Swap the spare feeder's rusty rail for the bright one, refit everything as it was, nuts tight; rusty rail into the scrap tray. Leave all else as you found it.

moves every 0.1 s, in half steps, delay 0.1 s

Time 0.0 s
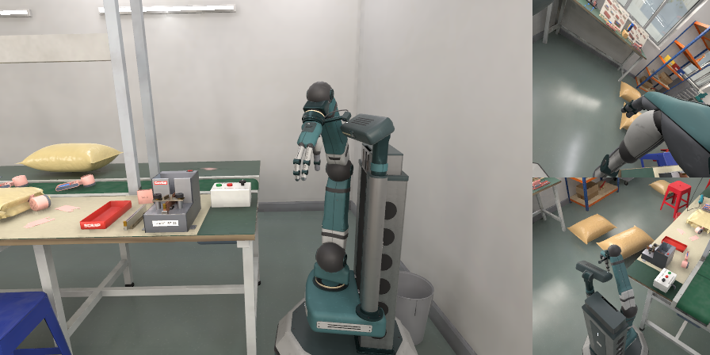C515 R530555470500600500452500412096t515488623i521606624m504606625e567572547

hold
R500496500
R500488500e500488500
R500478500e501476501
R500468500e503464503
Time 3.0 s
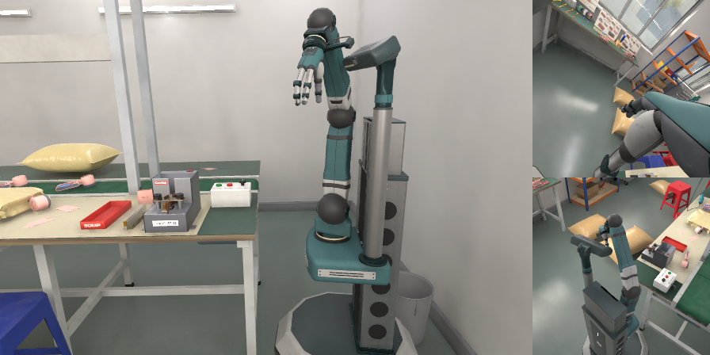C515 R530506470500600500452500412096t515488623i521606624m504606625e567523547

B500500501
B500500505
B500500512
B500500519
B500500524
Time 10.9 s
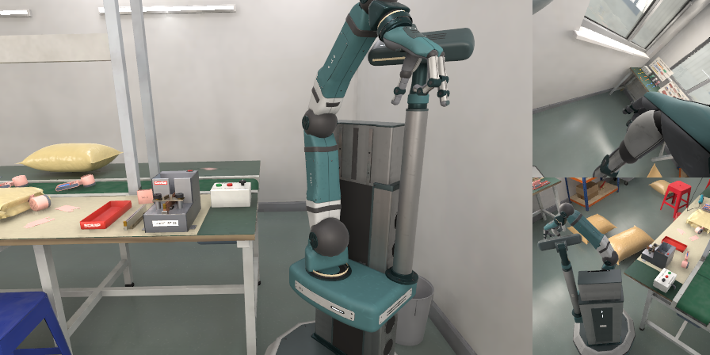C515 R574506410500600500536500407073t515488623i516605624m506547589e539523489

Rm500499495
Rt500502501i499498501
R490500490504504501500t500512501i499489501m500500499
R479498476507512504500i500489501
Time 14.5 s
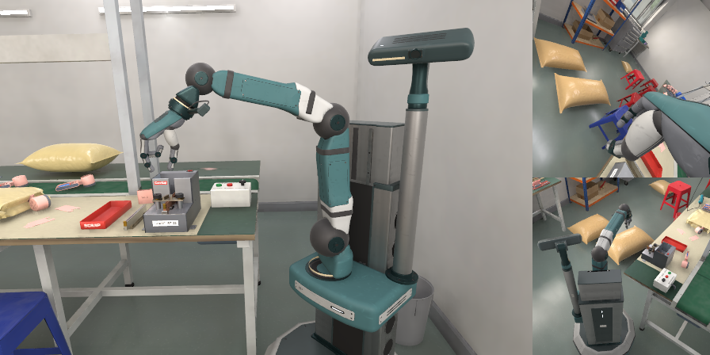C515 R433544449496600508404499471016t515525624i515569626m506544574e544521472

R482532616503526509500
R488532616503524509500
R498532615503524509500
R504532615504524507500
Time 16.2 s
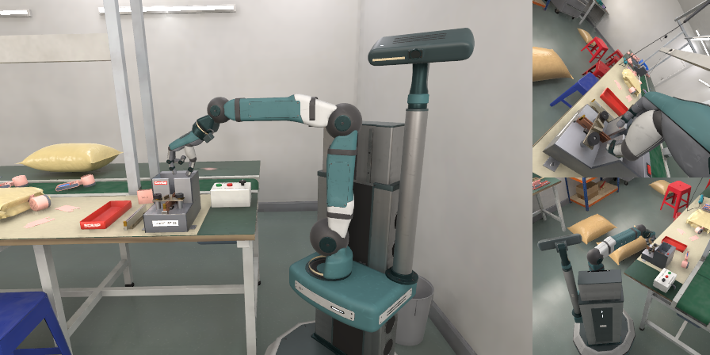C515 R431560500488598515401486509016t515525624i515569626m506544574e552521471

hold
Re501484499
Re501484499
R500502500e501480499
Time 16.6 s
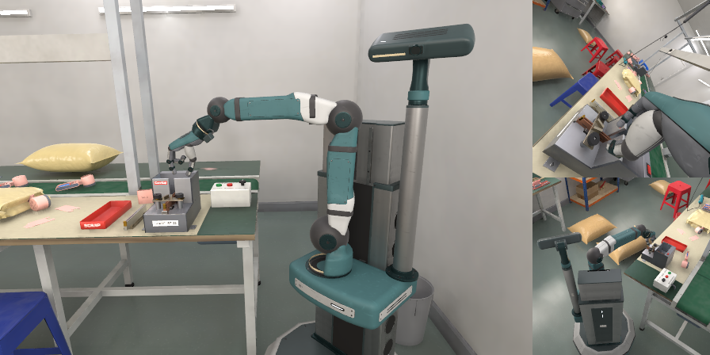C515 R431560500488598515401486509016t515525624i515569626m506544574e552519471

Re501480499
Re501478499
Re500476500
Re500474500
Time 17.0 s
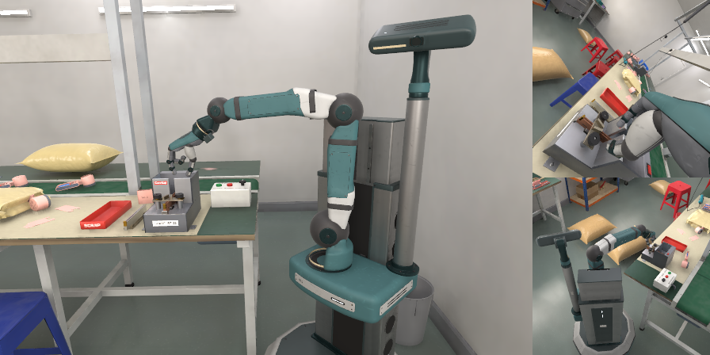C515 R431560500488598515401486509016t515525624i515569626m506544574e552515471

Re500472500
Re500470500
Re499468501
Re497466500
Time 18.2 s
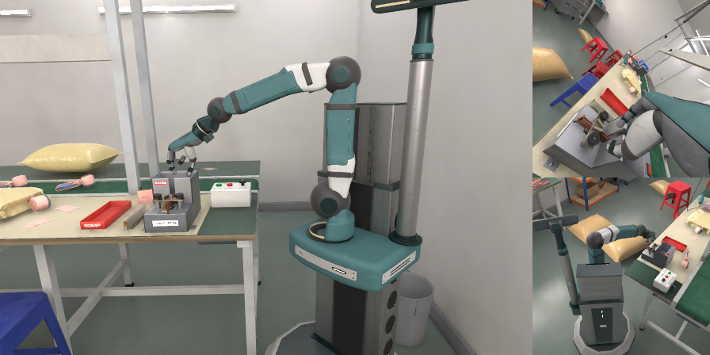C515 R431560500488598515401486509016t515525624i515569626m506544574e550492471

Re489458503
Re487458504
Re484458504
Re484458504
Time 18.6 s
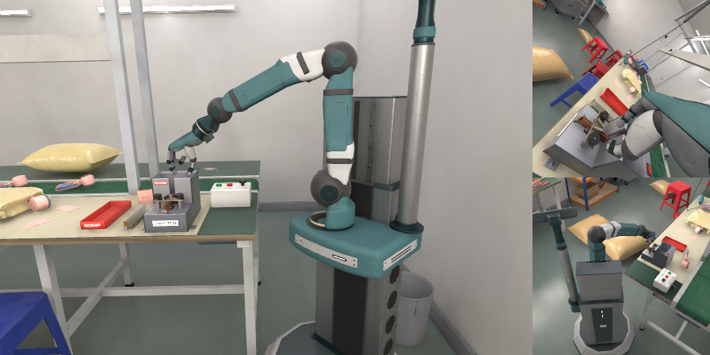C515 R431560500488598515401486509016t515525624i515569626m506544574e547483472

Re484458504
Re482458504
Re480458506
Re479458504
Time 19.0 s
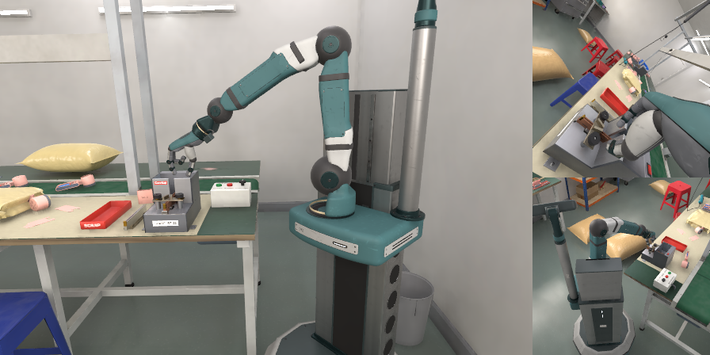C515 R431560500488598515401486509016t515525624i515569626m506544574e543473473

Re477460506
Re477460506
Re476460507
Re475460506
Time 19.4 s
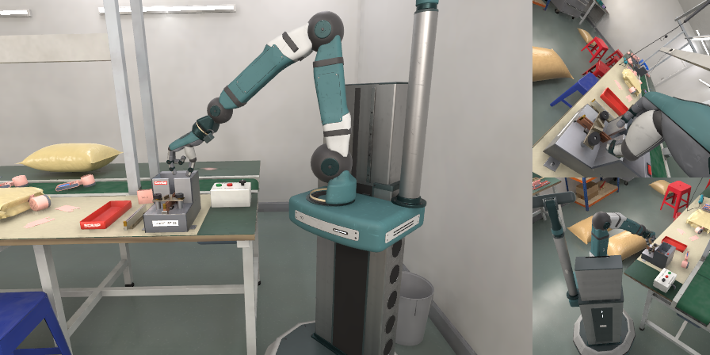C515 R431560500488598515401486509016t515525624i515569626m506544574e539465474

Re473462507
Re473464507
Re472464508
Re470464507
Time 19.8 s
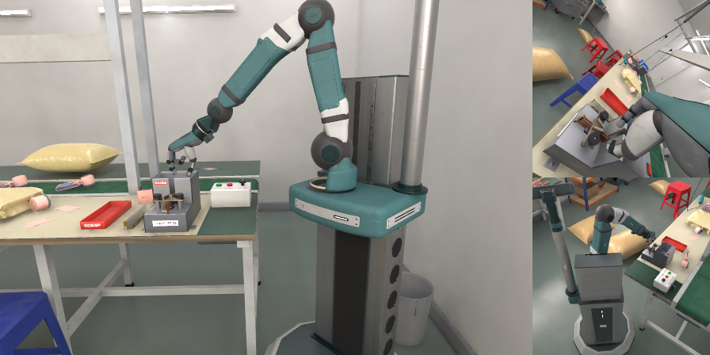C515 R431560500488598515401486509016t515525624i515569626m506544574e533456476

Re469464508
Re469466508
Re469468508
Re469468508
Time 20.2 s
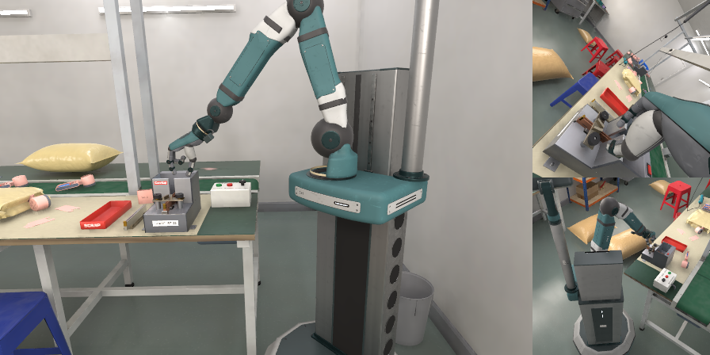C515 R431560500488598515401486509016t515525624i515569626m506544574e526449478

Re466470508
Re466470508
Re466472508
R500498500e466472508
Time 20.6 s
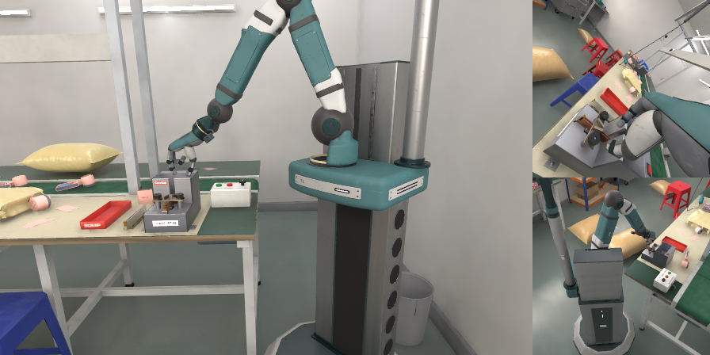C515 R431560500488598515401486509016t515525624i515569626m506544574e519442479

Re466476508
Re472480508
Re477484506
Re480486506
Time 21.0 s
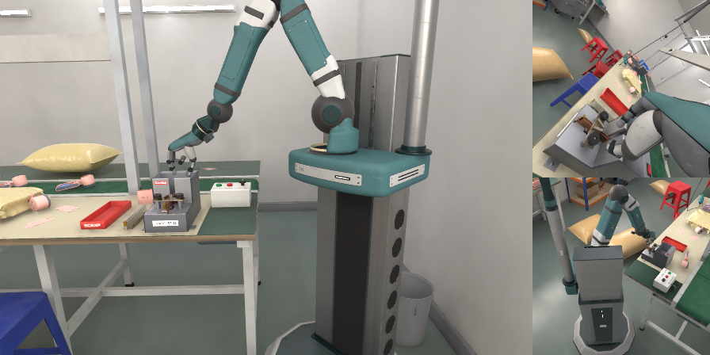C515 R431560500488598515401486509016t515525624i515569626m506544574e512437481

Re480488506
Re482488504
Re484490504
hold
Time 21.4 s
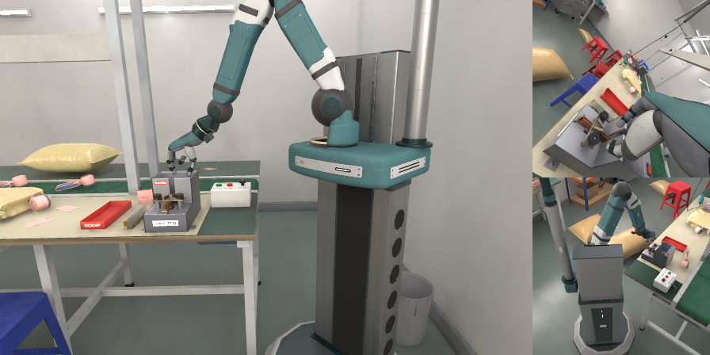C515 R431560500488598515401486509016t515525624i515569626m506544574e507434482

Re490494501
hold
R500498500e491494503
Re493496501
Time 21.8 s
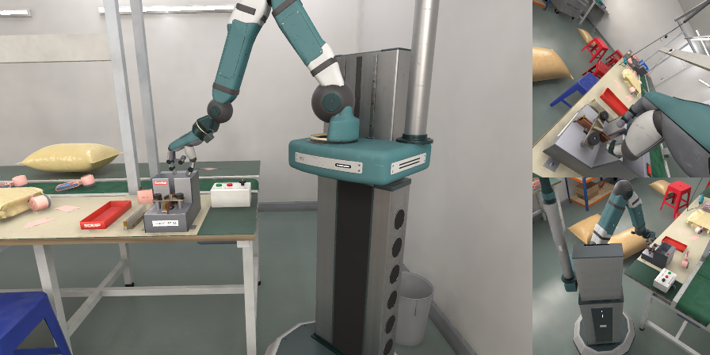C515 R431560500488598515401486509016t515525624i515569626m506544574e505433483

hold
hold
hold
R491520508500502500500
R480542517500504500500
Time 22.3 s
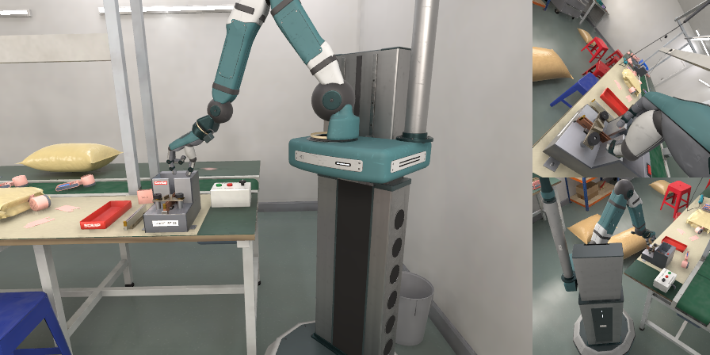C515 R431560500488598515401486509016t515525624i515569626m506544574e504433483

R472558525500504500500
R470562527500504500500
R480556517
R497546506
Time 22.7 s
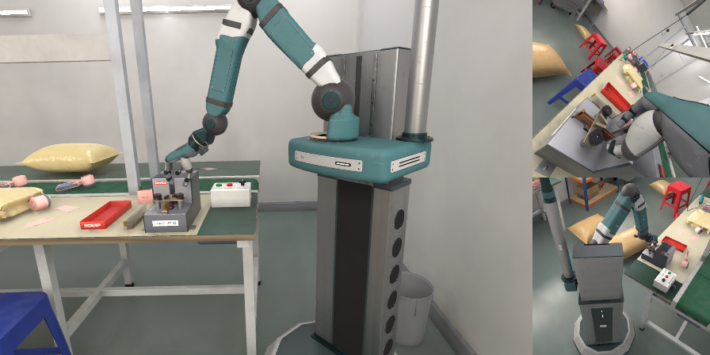C515 R426571504489598515402487512016t515525624i515569626m506544574e493441488

R534528495
R562512483
R544502471500496503500
R506500460500492500500
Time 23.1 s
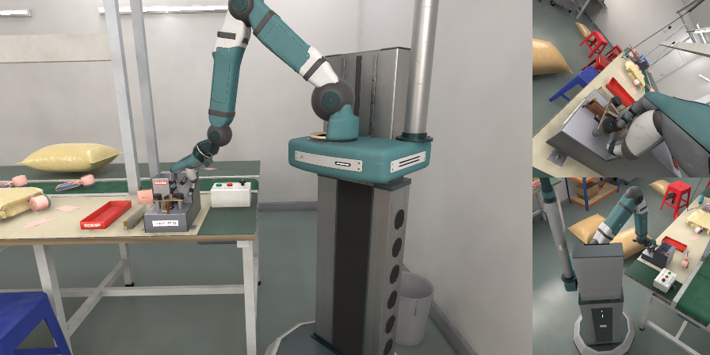C515 R432578503488598515402486513016t515525624i515569626m506544574e489445489

R493500453500488500500i502494499
R490496450501488504500i503488498
R465494476501494510500i503486498
R438494505503498514500i501491498
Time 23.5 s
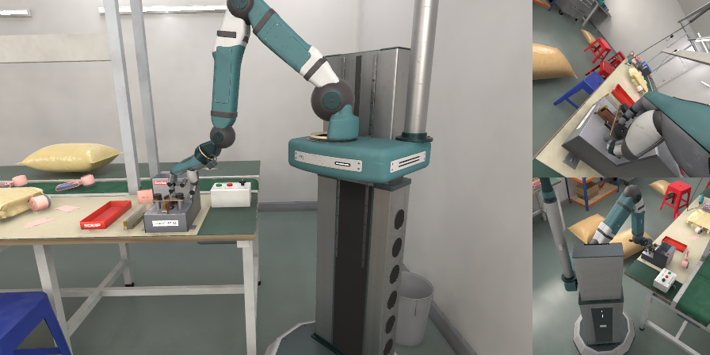C515 R431578495485598515401484506019t515525624i515573626m506543574e488445485

R455498525501504510500i499500500
R491498537500508503500
R505500545500510500500t494504500i499503501
R507504544499508496500t490505500
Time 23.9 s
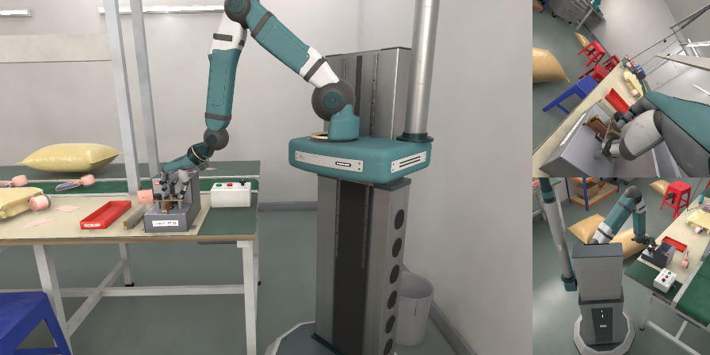C515 R424577499480597516403478508019t525521625i515567625m506543574e486447487

R531508523499506490500t489510499
R558508493499502487500t492511498
R545502469500496492500t498503499
R509500460500490497500t500499500
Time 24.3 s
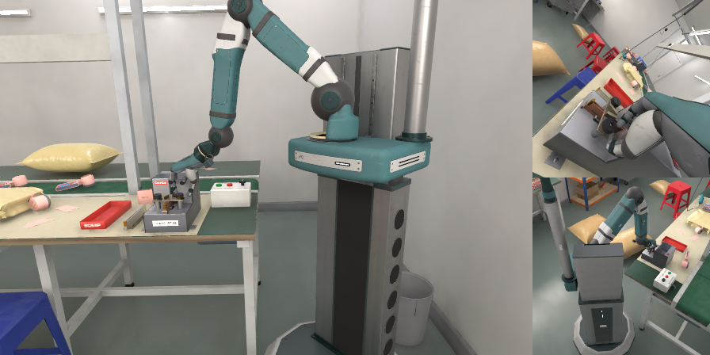C515 R432578503487598515402485513015t514526624i515568625m506544574e488445489

R493500453500488500500
R490496450501488504500t502498501i503489499
R466494474501494510500t501499500i502486498
R438494505501500513500i501492499
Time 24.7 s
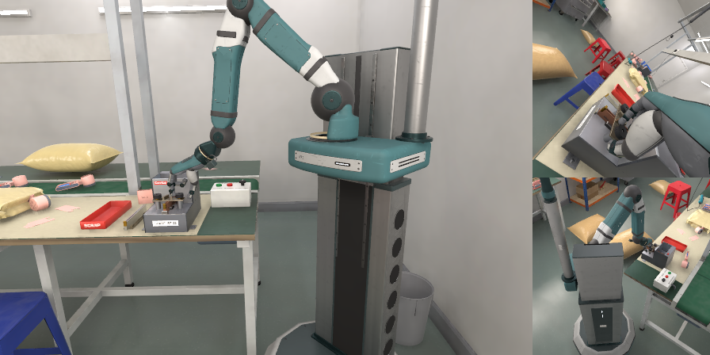C515 R431578495485598515401484506018t514525624i515573626m506543574e488445485

R455498528501504510500i499499500
R493498538501508504500i500502501
R505500545500510500500t494504500
R507504544499508496500t490504500i500502500
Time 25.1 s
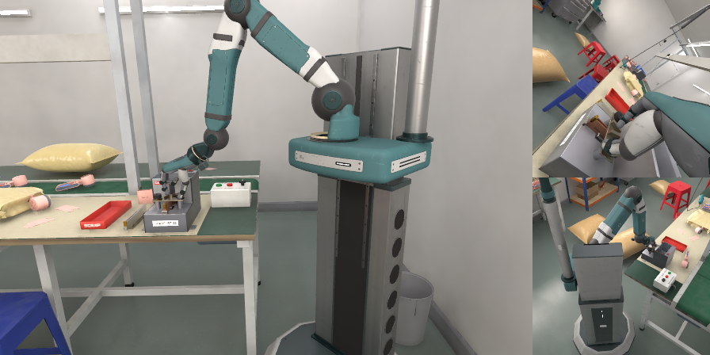C515 R424577499480597516403478508019t525521624i515567625m506543574e486447487

R531508526499506490500t489510500
R559508495499502487500t492511498
R545502469500494492500t498503499
R510500459500490497500t500499500
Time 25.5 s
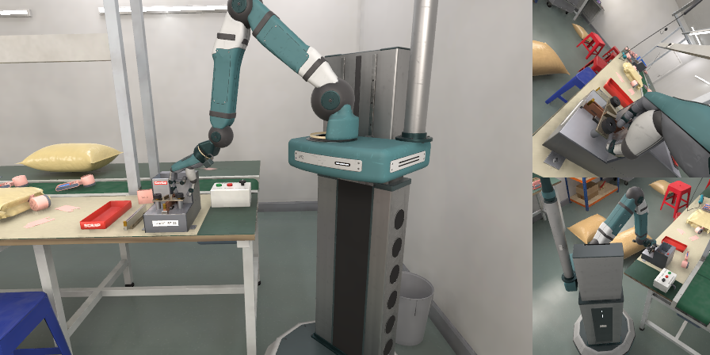C515 R432578504487598515402485513015t514526625i516569625m506544574e488445489

R493500453500490500500t502498500i501494499
R490498450501488504500i503488499
R465494473501492510500t501499500i502486498
R438494505501498513500i502491499
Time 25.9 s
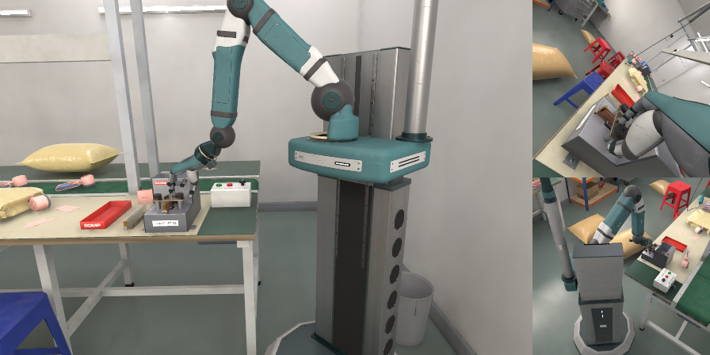C515 R431578495485598515401484506018t514525624i514573626m506543574e488445485

R455496528501504510500i500499500
R493498538501510504500i499502501
R505500545500510500500t494504500i499503501
R507504544499508496500t490505500
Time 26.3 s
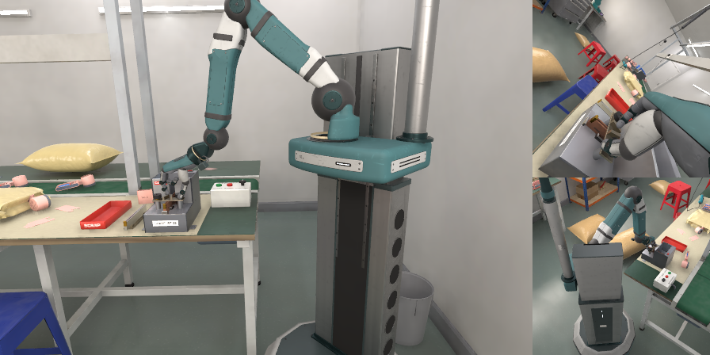C515 R424577499480597516403478508019t526521625i516567625m506543574e486447487

R532508524499506490500t489510499i500501500
R559508495497502489500t491511498
R545502469499496493500t497503499
R509500463500490497500t500499500
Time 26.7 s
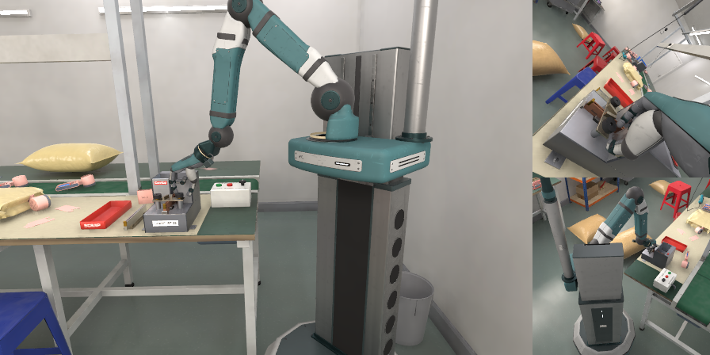C515 R432578503487598515402484513015t514526624i515569626m506544574e489445489

R495502472500492497500i502494499
R500500477t502498501i502489499
Rt501499500i502487498
R506502494i503484498
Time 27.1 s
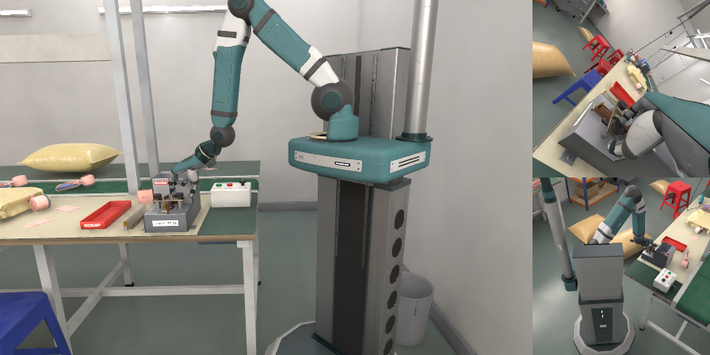C515 R432578499487598515401486509021t514525624i514579626m506544574e489444487

R506502497i503482497
R506500494i503481497
R506500480501496501500i502479496
R497498469501492504500i502478495
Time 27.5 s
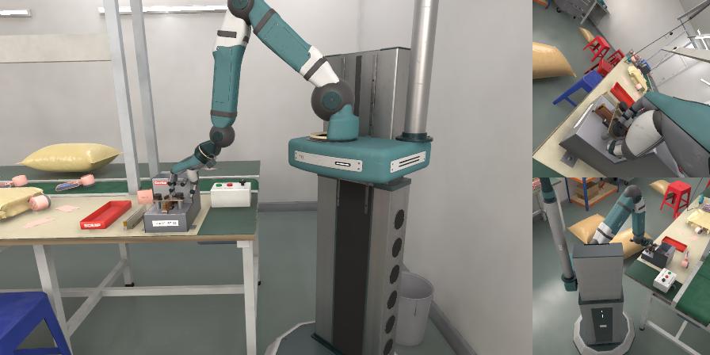C515 R432578498487598515401485509021t515525624i515578626m506544574e488444486

R468496484501494510500i501480495
R439494510503500514500i500492498
R456496529501504510500i498508503
R490498538500508503500t500501500i498512504
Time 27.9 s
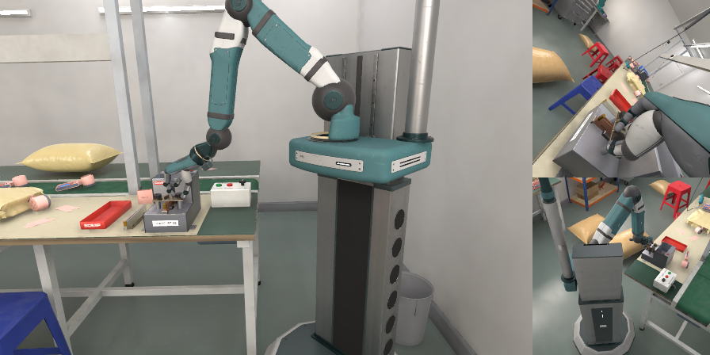C515 R425577496480597516402479505011t515524624i517556622m506544574e486447485

R504502544500510500500t494506500i499511503
R507506544499510496500
R532506524499506490500t489512499
R559506495499500487500t492512498
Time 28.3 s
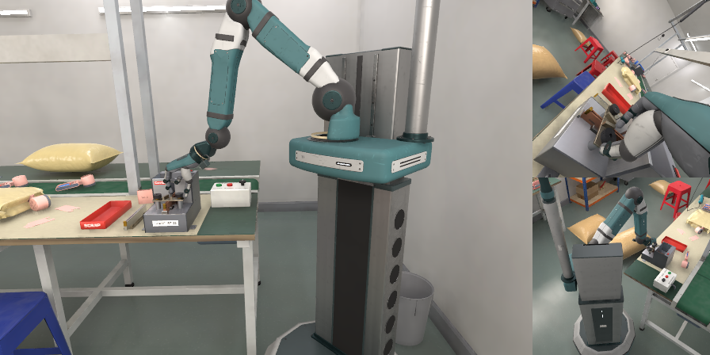C515 R425577504482597516403480512023t519518625i515568626m506544574e487447489

R545502469500494492500t498503499
R509500460500490497500t501498500
R493500453499490501500
R492498449500490506500i502489498
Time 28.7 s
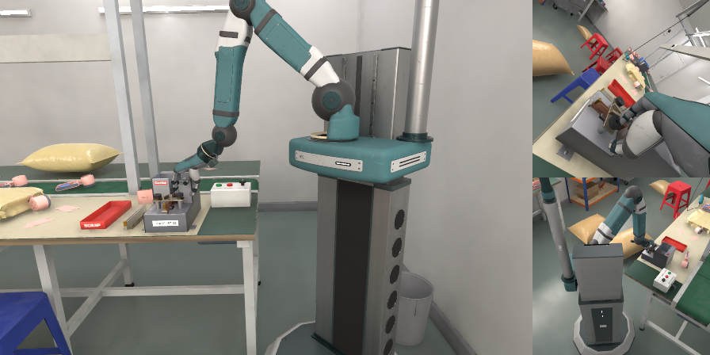C515 R433578501487598515402485510018t513527624i513578626m506544574e489444488

R466494474501492510500i502486498
R436494507501498513500
R455498528501504510500i500499500
R491498537501508504500i500502501
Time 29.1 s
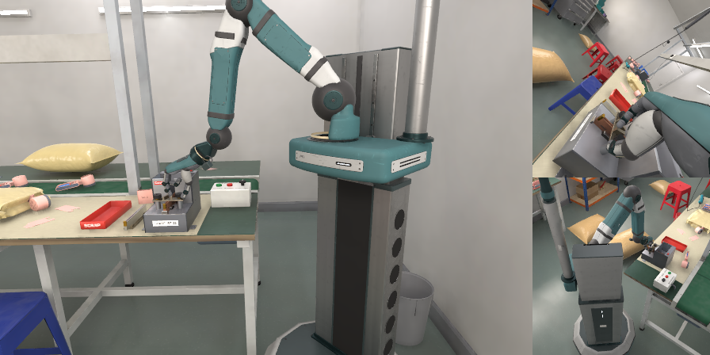C515 R425577496480597515402479506015t515524624i516566625m506543574e486446485

R505500545500510500500
R507506544500508494500t490505499
R532508524499506490500t489510499
R559508495497502489500t491511499
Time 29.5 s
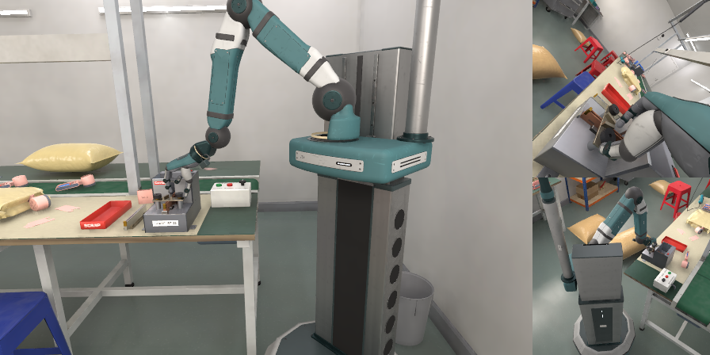C515 R425577504482597516403480512023t519518625i516568626m506543574e487446489

R545502469499496493500t497503500i499500500
R507500459500490497500t500499500
R493500453500488500500t503498500
R492498449501488504500t502498500i502489498
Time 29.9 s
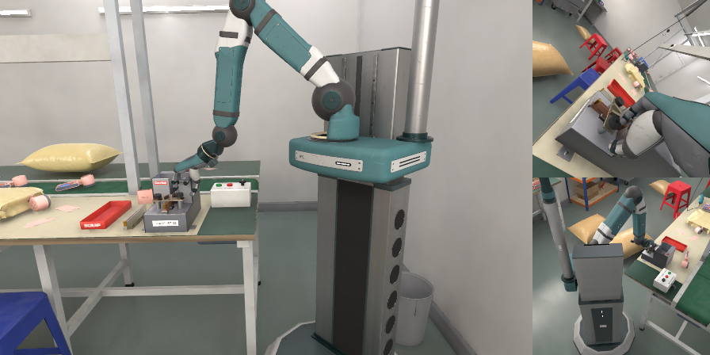C515 R432578501487598515402485511019t513527624i513578627m506544574e489445488

R466494474501492510500i503487498
R436494507501498513500
R455496528501504510500i500499500
R493498538501508504500i499502500
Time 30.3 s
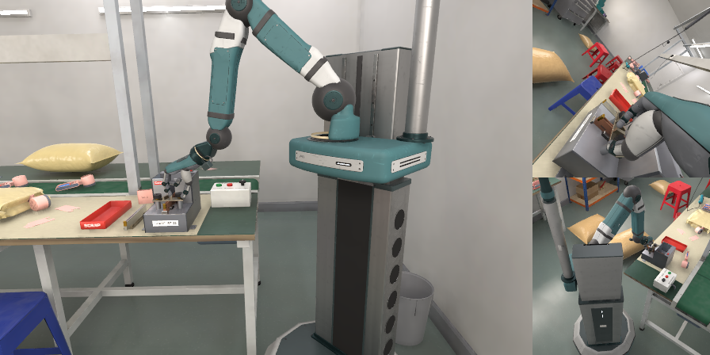C515 R425577496480597516402479505015t515524624i516567625m506543574e486446485

R505500545500510500500t494504500i499502501
R508504545500510494500t490505500
R532508524499506490500t486510499
R558508493499502487500t491511498
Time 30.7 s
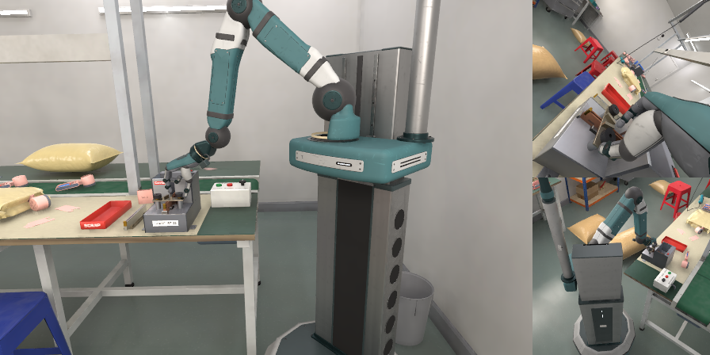C515 R425577504482597516403480512023t519518625i515569626m506543574e487446489

R545502469500496492500t498503499
R509500460500490497500t502499500
R493502453500488500500i502495499
R492498449501488504500i502489498
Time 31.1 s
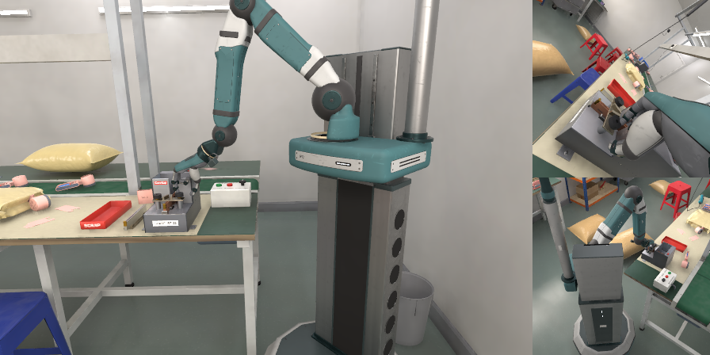C515 R433578501487598515402485510019t513527624i513578627m506544574e489444488

R466494474501492510500i503487498
R436494507501500513500
R455498528501504510500i500499500
R493498538501508504500i499502500
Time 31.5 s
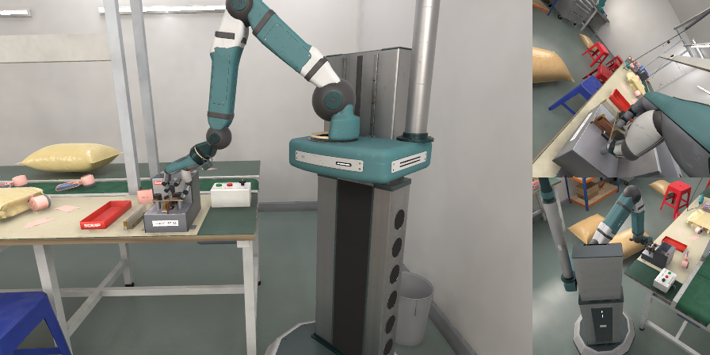C515 R425577496480597516402479505015t515525624i516567625m506543574e486446485

R505500545500510500500t494504500i499502501
R507504544499510496500t490504500
R532508524499506490500t486510499
R559508498499502487500t491511498
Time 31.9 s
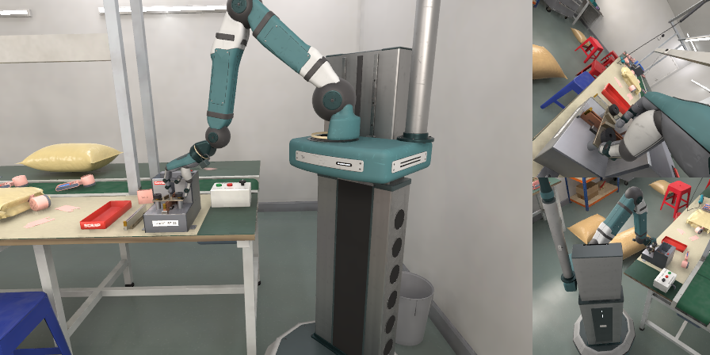C515 R425577504482597516403480512023t519518625i515569626m506543574e487446489

R551502489t498503499
R520500494500500497500t502499500
Ri500498499
hold
